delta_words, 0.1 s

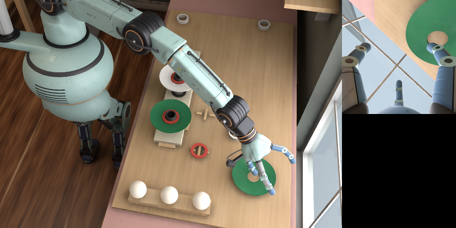R 306 1090 556, 54 73 -42, 25 34 91, 132, tips 0 -75 147, 64 37 146, -64 37 146. Base. Camera 1187, -1 81 59, 100 1 0

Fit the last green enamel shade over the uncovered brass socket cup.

R left 1 down 16 away 1 open 1t500500500i500500500m500500500
